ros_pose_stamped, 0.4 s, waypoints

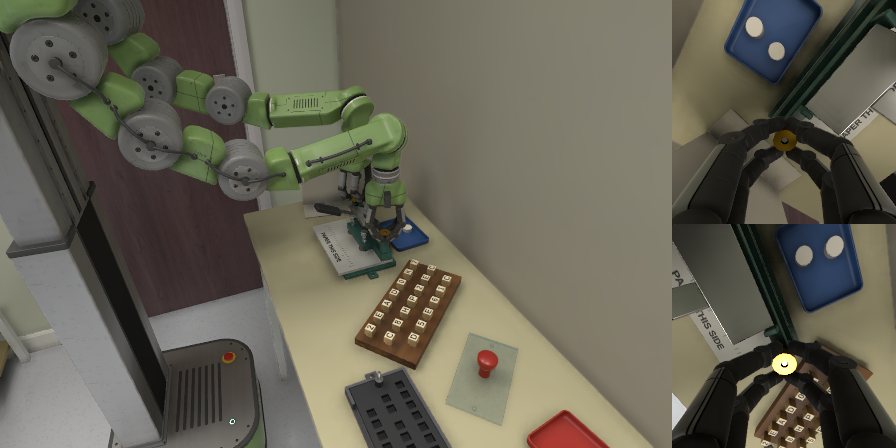R 619 -159 900, 0 -1 -100, 97 -25 0, 5, tips 18 -8 146, 18 12 147, -18 7 147, -18 -8 146. L 602 28 901, 0 0 -100, -74 -67 0, 0, tips 19 8 147, 18 -7 147, -18 -7 147, -18 10 146. Base. Camera 324 -962 1514, 18 81 -57, 97 -24 -4
right_pose: {position: {x: 0.6193, y: -0.1588, z: 0.9002}, orientation: {x: 0.790, y: 0.613, z: -0.001, w: 0.003}}
right_gripper: {position: 0.0048}
right_thumb: {thumb_x: 0.0184, thumb_y: -0.0084, thumb_z: 0.1464}
right_index: {index_x: 0.0184, index_y: 0.0125, index_z: 0.1471}
right_middle: {middle_x: -0.0184, middle_y: 0.0068, middle_z: 0.1469}
right_ring: {ring_x: -0.0184, ring_y: -0.0082, ring_z: 0.1465}
left_pose: {position: {x: 0.6020, y: 0.0280, z: 0.9008}, orientation: {x: -0.915, y: 0.404, z: -0.001, w: 0.000}}
left_gripper: {position: 0.0000}
left_thumb: {thumb_x: 0.0186, thumb_y: 0.0083, thumb_z: 0.1469}
left_index: {index_x: 0.0184, index_y: -0.0066, index_z: 0.1473}
left_middle: {middle_x: -0.0184, middle_y: -0.0075, middle_z: 0.1474}
left_ring: {ring_x: -0.0184, ring_y: 0.0101, ring_z: 0.1465}
base: {forward: 0.0000, left: 0.0000, turn_left: 0.000}

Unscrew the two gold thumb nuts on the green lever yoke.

right_pose: {position: {x: 0.6191, y: -0.1585, z: 0.9007}, orientation: {x: 0.470, y: 0.883, z: 0.000, w: 0.001}}
right_gripper: {position: 0.0000}
right_thumb: {thumb_x: 0.0184, thumb_y: 0.0060, thumb_z: 0.1391}
right_index: {index_x: 0.0184, index_y: -0.0096, index_z: 0.1356}
right_middle: {middle_x: -0.0184, middle_y: -0.0147, middle_z: 0.1351}
right_ring: {ring_x: -0.0184, ring_y: 0.0113, ring_z: 0.1357}
left_pose: {position: {x: 0.6013, y: 0.0272, z: 0.9011}, orientation: {x: -1.000, y: -0.004, z: 0.000, w: 0.001}}
left_thumb: {thumb_x: 0.0188, thumb_y: -0.0067, thumb_z: 0.1393}
left_index: {index_x: 0.0184, index_y: 0.0131, index_z: 0.1357}
left_middle: {middle_x: -0.0184, middle_y: 0.0134, middle_z: 0.1358}
left_ring: {ring_x: -0.0184, ring_y: -0.0132, ring_z: 0.1354}
base: {forward: 0.0000, left: 0.0001, turn_left: 0.000}
